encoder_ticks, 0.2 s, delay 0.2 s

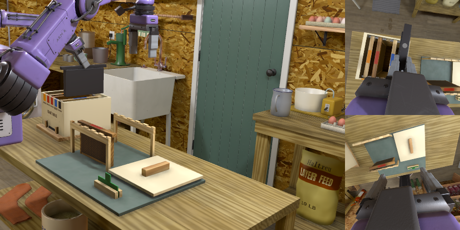R joints 140 -9 22 46 30 -115 60, 583 -71 1302, 0 0 -100, 0 -100 0, 94. L joints 136 58 42 81 -56 -64 30, 651 429 1186, 55 -2 -84, -4 -100 0, 20. Torso joints 844. Base. Camera -266 -1157 1464, 65 71 -26, 74 -67 5
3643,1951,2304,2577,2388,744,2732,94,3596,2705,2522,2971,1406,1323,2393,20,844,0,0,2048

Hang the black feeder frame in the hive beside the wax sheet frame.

3643,1951,2304,2577,2388,744,2732,94,3526,2714,2477,3005,1319,1463,2396,0,844,0,0,2048
